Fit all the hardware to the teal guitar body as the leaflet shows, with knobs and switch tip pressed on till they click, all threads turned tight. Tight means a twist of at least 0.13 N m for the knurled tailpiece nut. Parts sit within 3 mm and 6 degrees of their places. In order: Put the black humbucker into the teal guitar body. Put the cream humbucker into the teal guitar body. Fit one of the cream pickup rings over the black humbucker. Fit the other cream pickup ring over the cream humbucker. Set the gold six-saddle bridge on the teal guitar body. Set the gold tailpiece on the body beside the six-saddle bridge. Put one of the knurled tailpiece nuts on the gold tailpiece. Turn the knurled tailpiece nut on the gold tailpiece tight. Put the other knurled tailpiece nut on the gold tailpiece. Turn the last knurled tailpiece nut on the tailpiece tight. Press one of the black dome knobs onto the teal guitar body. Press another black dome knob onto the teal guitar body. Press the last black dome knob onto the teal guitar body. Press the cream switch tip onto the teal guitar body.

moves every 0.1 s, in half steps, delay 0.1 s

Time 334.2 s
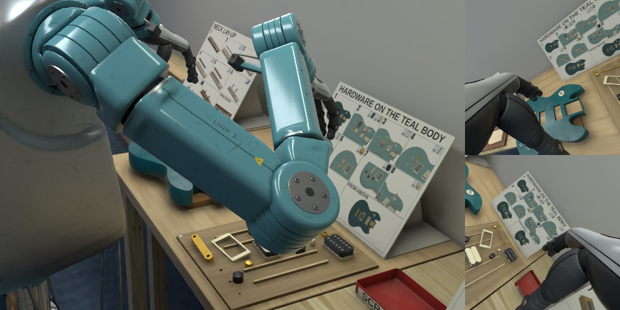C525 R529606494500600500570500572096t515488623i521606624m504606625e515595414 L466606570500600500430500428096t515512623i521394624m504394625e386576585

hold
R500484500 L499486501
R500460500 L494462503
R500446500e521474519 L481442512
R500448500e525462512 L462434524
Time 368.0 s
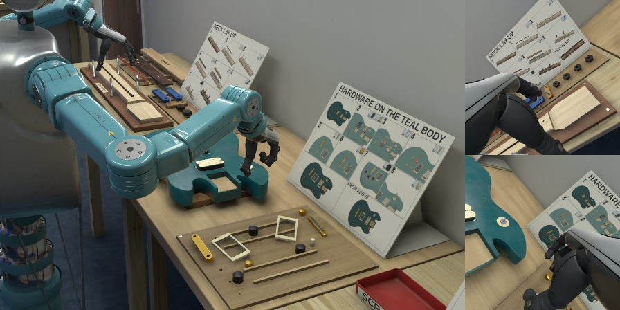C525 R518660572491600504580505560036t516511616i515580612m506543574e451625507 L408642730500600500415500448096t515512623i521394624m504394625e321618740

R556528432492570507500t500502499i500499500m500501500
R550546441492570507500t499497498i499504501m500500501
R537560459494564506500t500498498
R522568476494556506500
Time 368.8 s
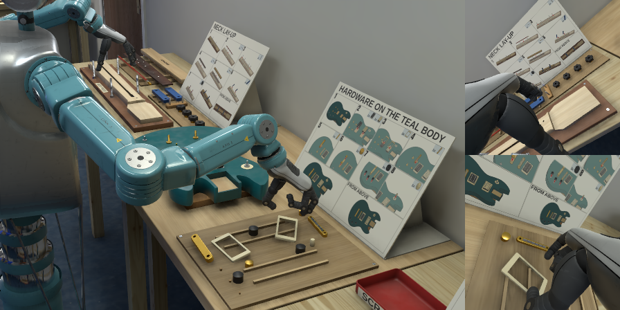C525 R531678555486599505598514486036t515512612i515581613m506543574e454634513 L408642730500600500415500448096t515512623i521394624m504394625e321618740

R500502500500500500500
R500500500
R500502502
R500520502
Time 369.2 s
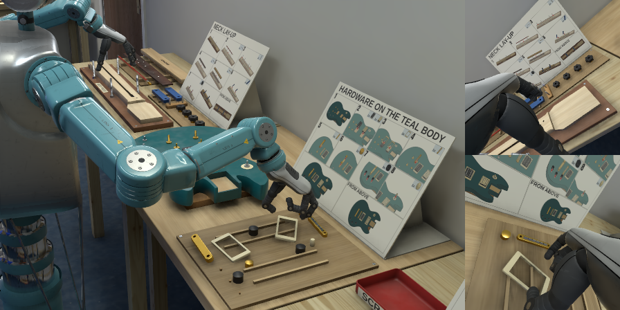C525 R531679556486599505598514485036t515511612i515581613m506543574e454634513 L408642730500600500415500448096t515512623i521394624m504394625e321618740

R500540500500500502500
R500546500
R500540500
R500524500
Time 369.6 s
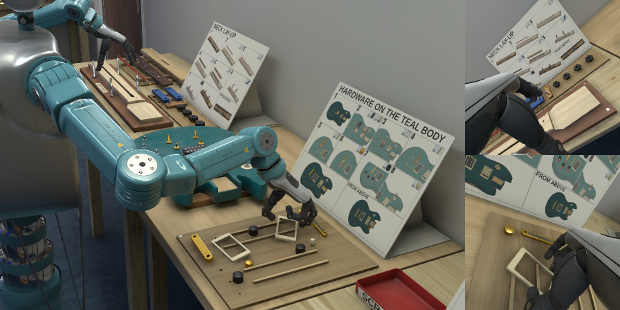C525 R531686556485599506598515486036t515511612i515581613m506543574e454638514 L408642730500600500415500448096t515512623i521394624m504394625e321618740

hold
hold
R498504500t501503496i501498496
R498506500t501506495i501496495
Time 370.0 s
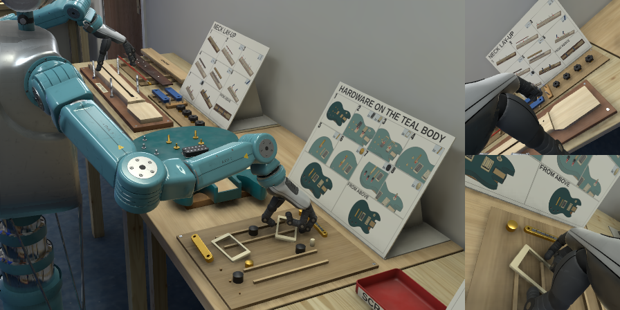C525 R531688556486599505598515485036t515512611i515581613m506543574e454638515 L408642730500600500415500448096t515512623i521394624m504394625e321618740

R498508500
R500506500t501505498i501496498
Rt501505499i501496499
Rt500502499i500499499
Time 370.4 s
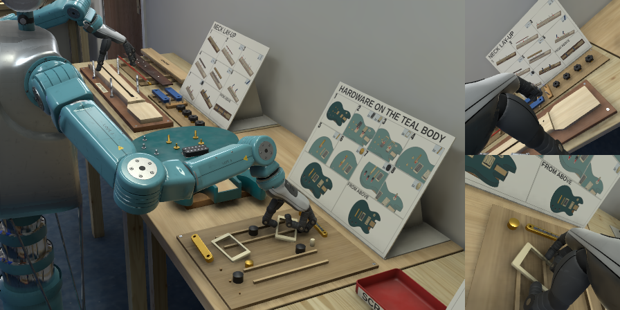C525 R531690556485599505598515486027t516518607i516576608m506543574e453638515 L408642730500600500415500448096t515512623i521394624m504394625e321618740

Rt500503499i500499499m500500498
R500496500m500500497
R500474500502498500500t500502500i500498500m500500497
R498446502502494498500m500500497
R493418511504472496500
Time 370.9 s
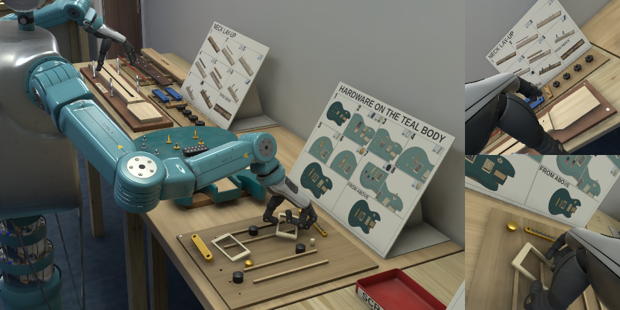C525 R530684556486599506598515488027t516519606i516577608m506544571e453636513 L408642730500600500415500448096t515512623i521394624m504394625e321618740

R483404521506450496500
R467410542506440494500
R452426563506436494500
R441450580506434494500
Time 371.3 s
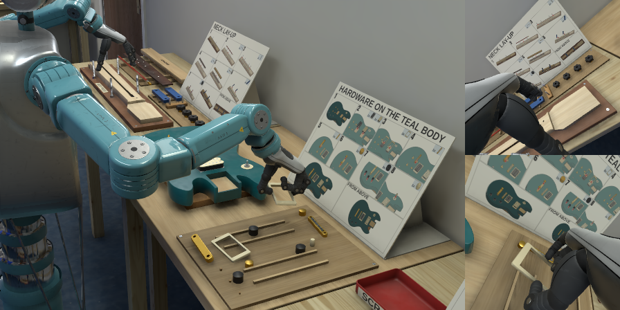C525 R524666565489599504596510528027t516518607i516577608m506544569e452625508 L408642730500600500415500448096t515512623i521394624m504394625e321618740

R436470588508434493500
R432486591506436496500
R432494593506436496500
R430498595506434496500
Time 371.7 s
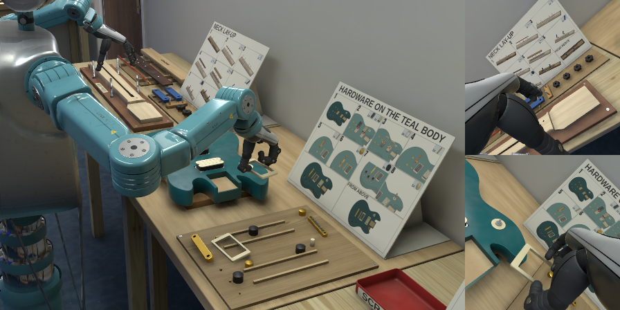C525 R513662581492600503576505565027t516519607i516577608m506544569e453626509 L408642730500600500415500448096t515512623i521394624m504394625e321618740

R430500595504434496500
R430500595504436496500
R432500593504436496500
R432500593504436496500
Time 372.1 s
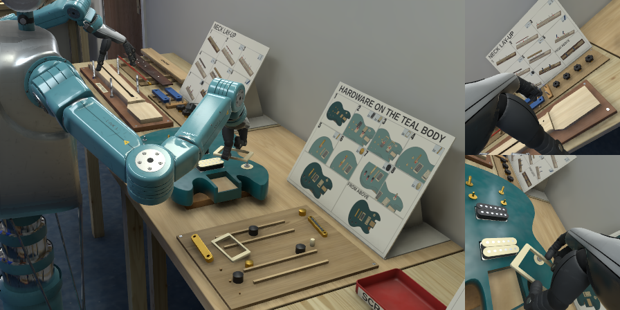C525 R497661604495600502532500595027t516519607i516577608m506544569e460638521 L408642730500600500415500448096t515512623i521394624m504394625e321618740

R432500593502436496500
R430502593502436496500
R432504591500436496500
R439512582500440496500
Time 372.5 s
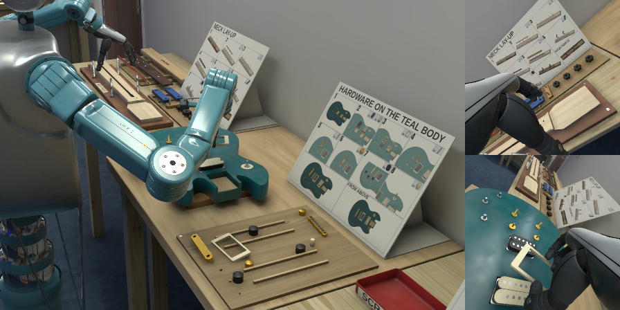C525 R483662624498600500485500599027t516519607i516577608m506544569e468644541 L408642730500600500415500448096t515512623i521394624m504394625e321618740

R448522570500448496500
R467534544500466498500
R485540519500482500500
R496528504
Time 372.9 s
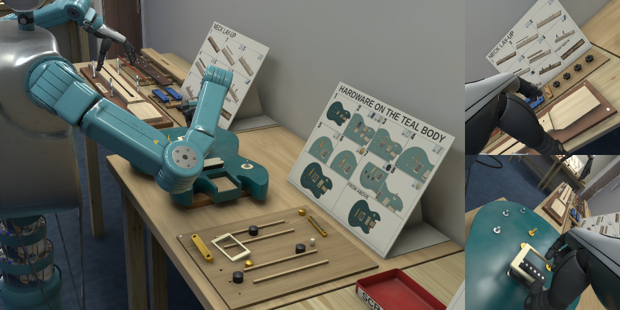C525 R475668634500600499458501591027t516519607i516577608m506544569e469648552 L408642730500600500415500448096t515512623i521394624m504394625e321618740

R498510500502498500500
hold
hold
R500508500498502498500
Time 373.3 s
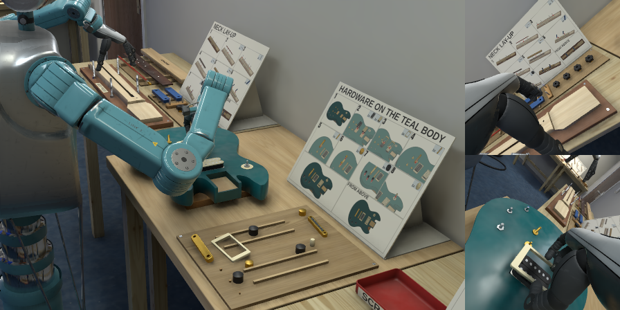C525 R475670634500600500457500590027t516519607i516577608m506544569e469649552 L408642730500600500415500448096t515512623i521394624m504394625e321618740

R500518500496502496500
R500522500
R500520500498500498500
hold
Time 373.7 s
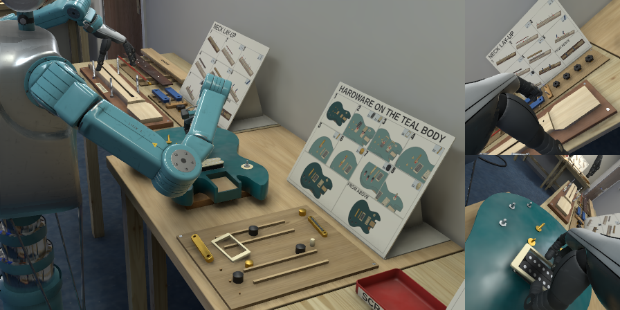C525 R475674634502600498458503591027t516519607i516577608m506544569e468650552 L408642730500600500415500448096t515512623i521394624m504394625e321618740

R500504500
hold
hold
R500510500
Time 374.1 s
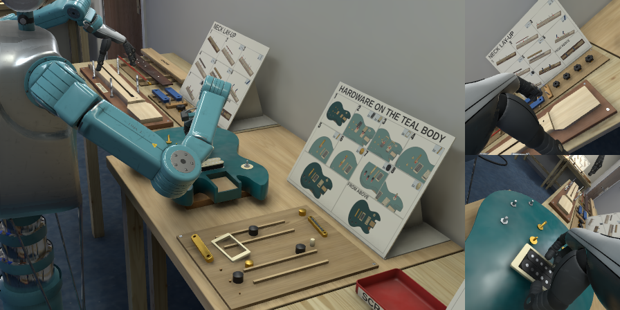C525 R475674634502600498458503591027t516519607i516577608m506544569e468650552 L408642730500600500415500448096t515512623i521394624m504394625e321618740

R500518500
R500514500
hold
hold
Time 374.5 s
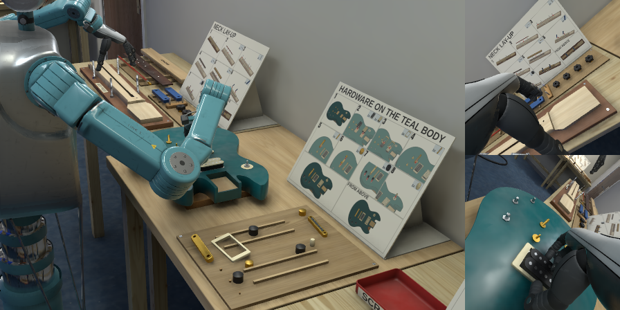C525 R475677634502600497458503591027t516519606i516577608m506544569e467651551 L408642730500600500415500448096t515512623i521394624m504394625e321618740

R502502500
hold
R502502502
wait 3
R502506500
R502510500
hold
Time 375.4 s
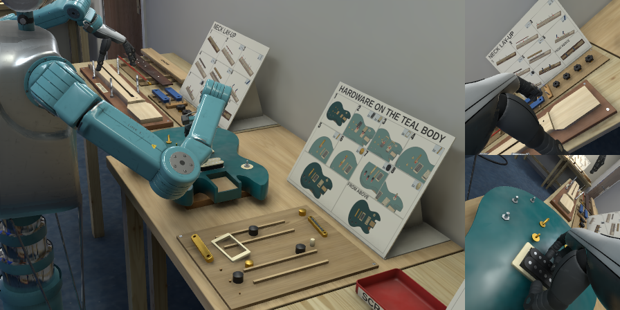C525 R475677635502600498458503591027t516518606i516577607m506544569e467651552 L408642730500600500415500448096t515512623i521394624m504394625e321618740

hold
R500504498m500500499
R500500498t500501500i500499500
R502496500t500499500i500501500m500500501
R502492500m500500501
Rt499498501i499502502
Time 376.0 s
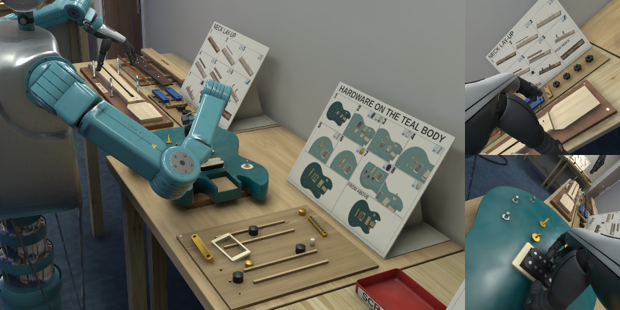C525 R476676634502600497458503591027t516518606i516577607m506543569e468650552 L408642730500600500415500448096t515512623i521394624m504394625e321618740

Rt499495504i499505506m500500501
Ri499504505m500500503
Rt500496504m500500504
R500496500t500498502
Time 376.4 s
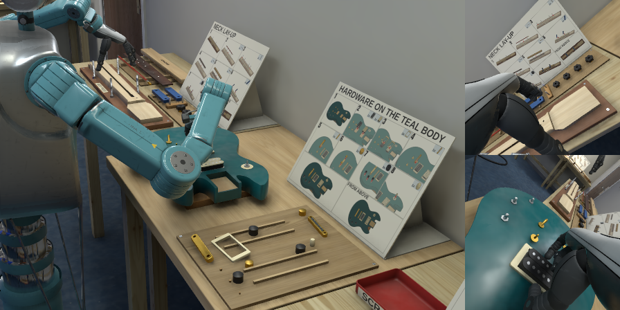C525 R476675634502600498458503591034t515514610i515580612m506543571e468650552 L408642730500600500415500448096t515512623i521394624m504394625e321618740

R500476500500504500500m500500501
R502452494500508500500
R506436470502520498500
R514436443504530496500m500500501
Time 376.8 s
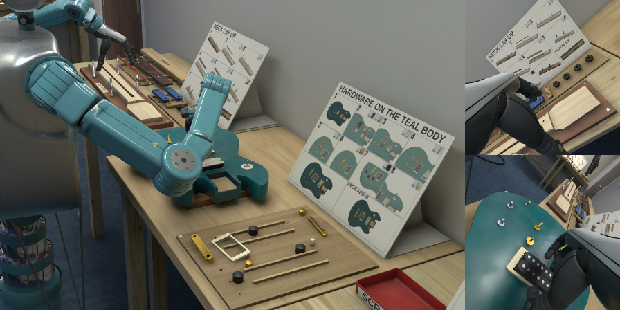C525 R476670634502600498460503592036t516512611i515582613m506543573e469649551 L408642730500600500415500448096t515512623i521394624m504394625e321618740

R521454416504536498500
R526474404504538498500
R527490398504538498500
R525498400504536498500
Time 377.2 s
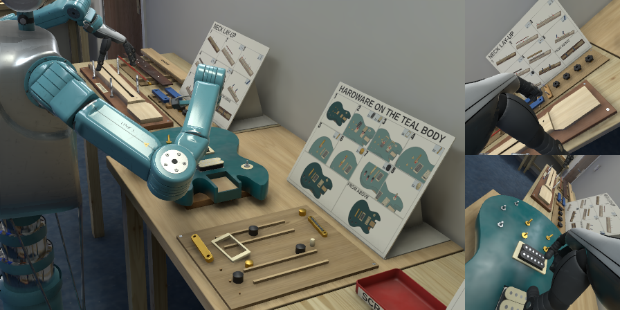C525 R480660615505600500488500599035t516512611i515582613m506543574e463640527 L408642730500600500415500448096t515512623i521394624m504394625e321618740

R519500421504528498500e450450405
R513500447502520498500e464448434
R511500459502516500500e472430446
R511500461502514500500e473422450
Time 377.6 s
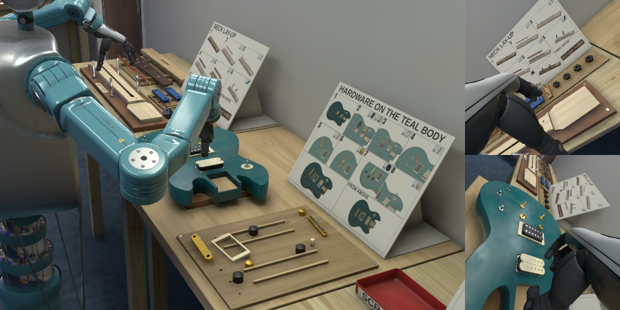C525 R484660600506600502508498600036t516512611i515582613m506543574e454627510 L408642730500600500415500448096t515512623i521394624m504394625e321618740

R509500461502512500500e470478468
R511500451502518498500e455554483
R518502435502524498500e439590486
R521500420504528498500e431582489
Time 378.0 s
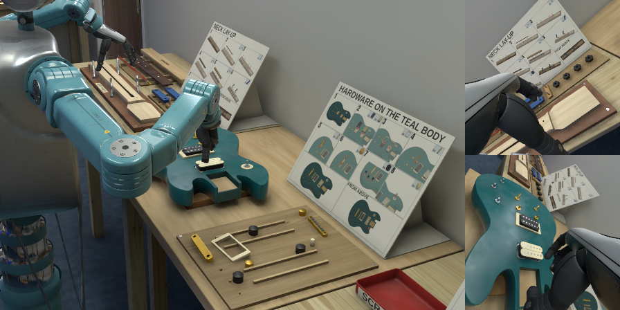C525 R486660591507600503520496598036t516512611i515582613m506543574e444633505 L408642730500600500415500448096t515512623i521394624m504394625e321618740

R522502410504532500500
R525502400504538500500
R527502394504540500500
R527502394504540500500
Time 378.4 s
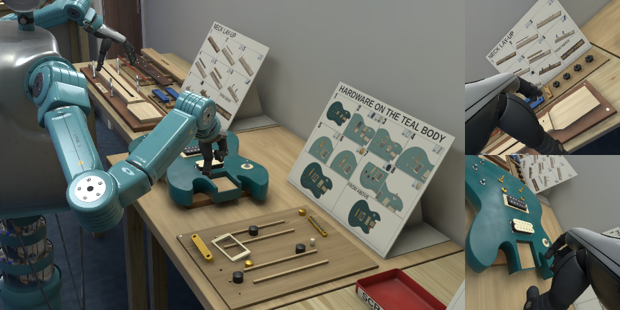C525 R491659571509599505543491590036t516512611i515582613m506543574e428647504 L408642730500600500415500448096t515512623i521394624m504394625e321618740

R527504394504538500500
R527508396506538500500
R526526402506538500500
R522544410506538500500
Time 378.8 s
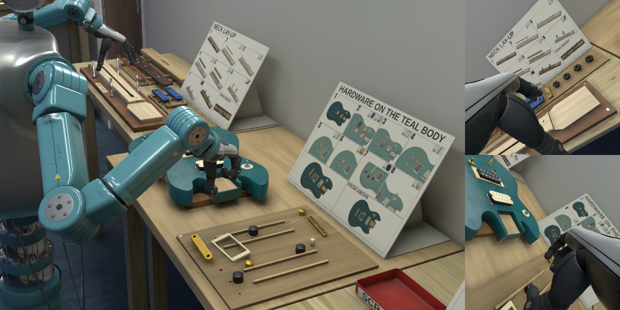C525 R496660549512599507566487574036t516512611i515582613m506543574e418653505 L408642730500600500415500448096t515512623i521394624m504394625e321618740

R516562435506536500500
R509572461506530500500
R505566484504522500500
R502552496502514500500
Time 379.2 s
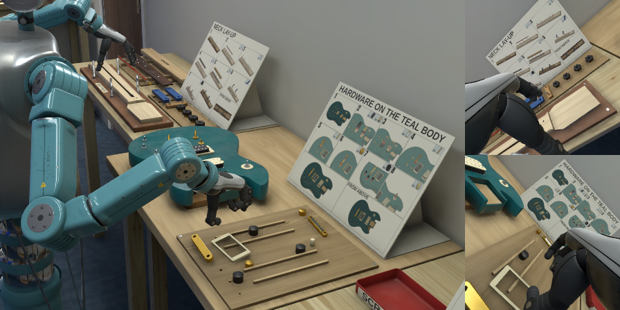C525 R499674536514599509582483555036t516512611i515582613m506543574e409660510 L408642730500600500415500448096t515512623i521394624m504394625e321618740

R500530500
hold
hold
hold
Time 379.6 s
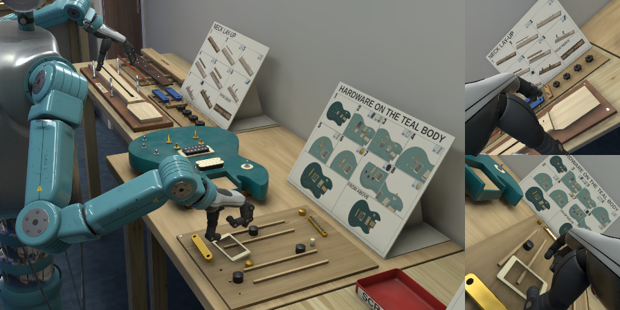C525 R499679536514599509584483552036t516512611i515582613m506543574e407662512 L408642730500600500415500448096t515512623i521394624m504394625e321618740

R511500511498500502500
R524500522
R534504528498500502500
R534510530498500502500
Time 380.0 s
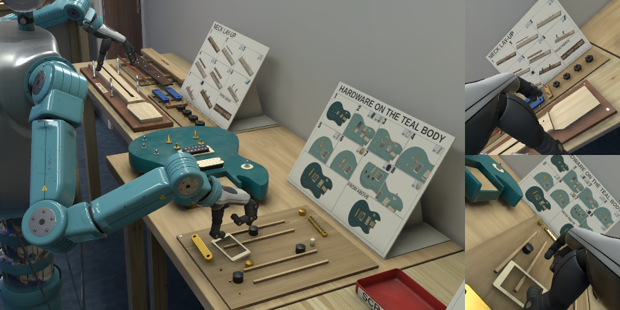C525 R503679540513599508584485552036t516512611i515582613m506543574e412661511 L408642730500600500415500448096t515512623i521394624m504394625e321618740

R528522524
R517532515498500502500
R507532508
R502524504
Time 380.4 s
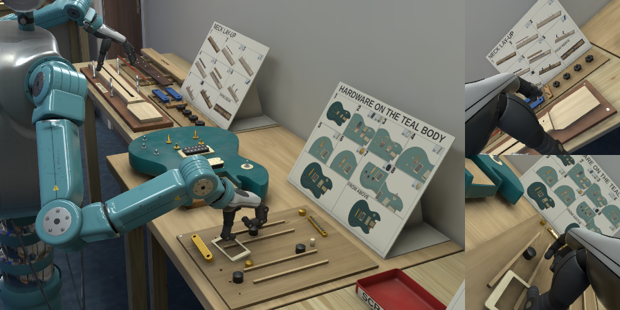C525 R507684543511599507585487552036t516512611i515582613m506543574e416661512 L408642730500600500415500448096t515512623i521394624m504394625e321618740

R505514508
R509504511
R507500510
R502496504
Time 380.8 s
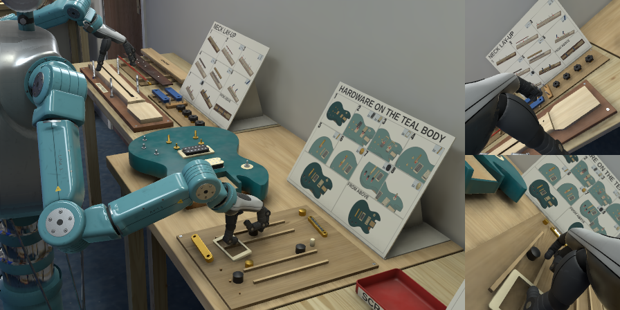C525 R508687545511599507585487552036t515512611i515582613m506543574e417662513 L408642730500600500415500448096t515512623i521394624m504394625e321618740

R500482500
R498466496498500502500
R481462483495500508500
R464468468491500515500
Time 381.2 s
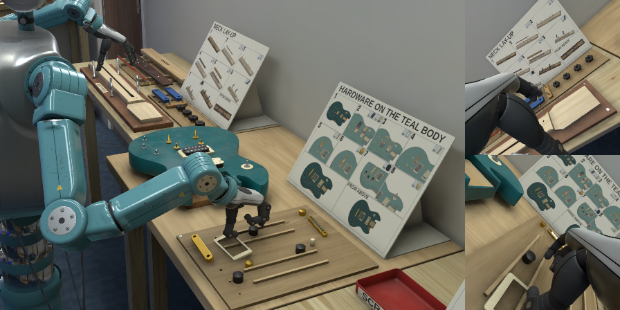C525 R508682544510599506585488552036t515512611i515582613m506543574e418661512 L408642730500600500415500448096t515512623i521394624m504394625e321618740

R460482465491500515500
R466494470493500513500
R479500483495500508500
hold
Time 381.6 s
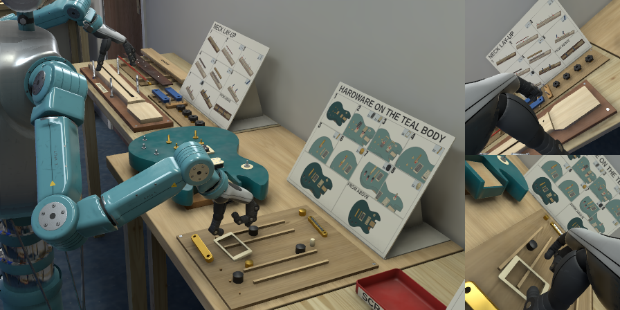C525 R499679538500600500585500552036t515512611i515582613m506543574e416657508 L408642730500600500415500448096t515512623i521394624m504394625e321618740

hold
hold
R502504498504502496500
R502510498507502489500
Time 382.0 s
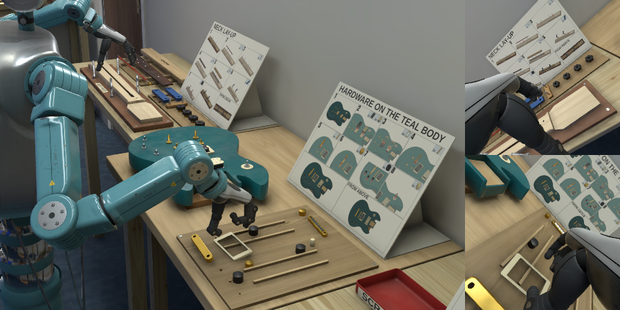C525 R499679537501600500586499552036t515512611i515582613m506543574e415657508 L408642730500600500415500448096t515512623i521394624m504394625e321618740

R502514498509502485500
R500516498509504485500
R500522498509502487500
R498530498507502489500
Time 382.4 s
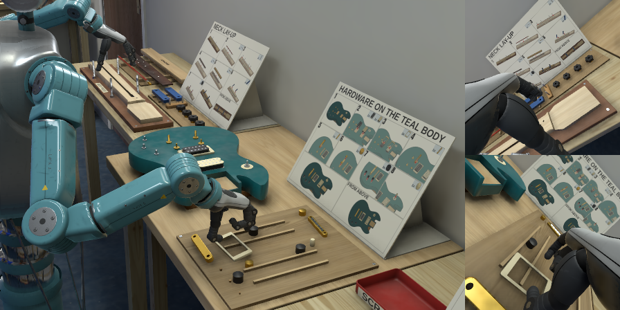C525 R500682537511599507586487550036t515512611i515582613m506543574e409662512 L408642730500600500415500448096t515512623i521394624m504394625e321618740

R498534500
R500530500
R500518500
R500506500
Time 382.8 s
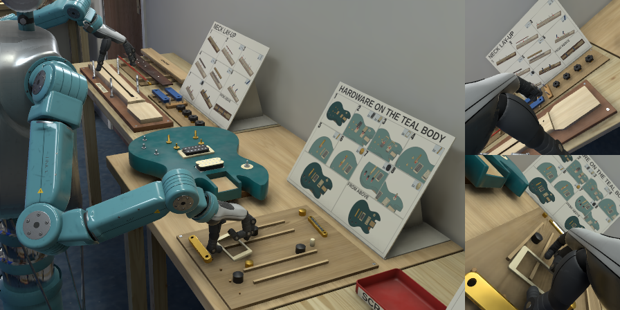C525 R500688537514599508586484549036t515512611i515582613m506543574e406664514 L408642730500600500415500448096t515512623i521394624m504394625e321618740

hold
hold
R500504500t501505495i501495495
R500506500
R502508502i501496496
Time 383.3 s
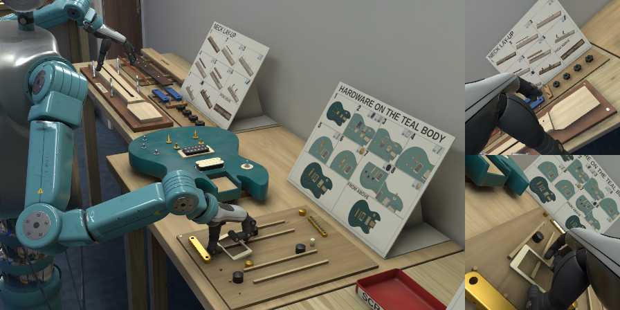C525 R500689537513599508586484549030t516516608i516577609m506543574e406665515 L408642730500600500415500448096t515512623i521394624m504394625e321618740

R502506502t500504499i500497499
Rt500504500i500495500
Rt500501500i500499500
Rt500502499i500498499m500500498
R500498500m500500497
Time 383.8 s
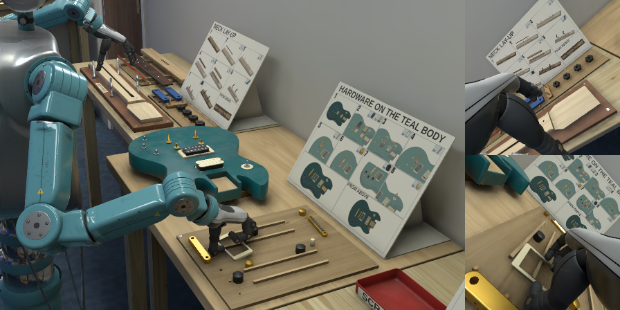C525 R500689537513599508586484549027t516518607i516576608m506543574e406665515 L408642730500600500415500448096t515512623i521394624m504394625e321618740

R500478500t500503499m500500497
R500450502500496500500t500502500m500500497
R499424510496480500500
R497410520492462501500m500500497
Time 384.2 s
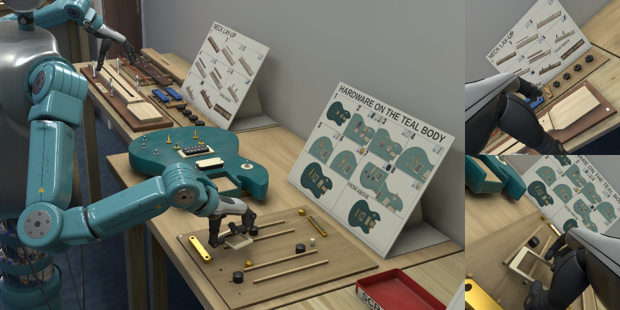C525 R500680538513599508583485554026t516519607i516576608m506544570e409661511 L408642730500600500415500448096t515512623i521394624m504394625e321618740

R493412545492452501500
R486424567492450503500
R482446585492450503500
R478466598494450502500
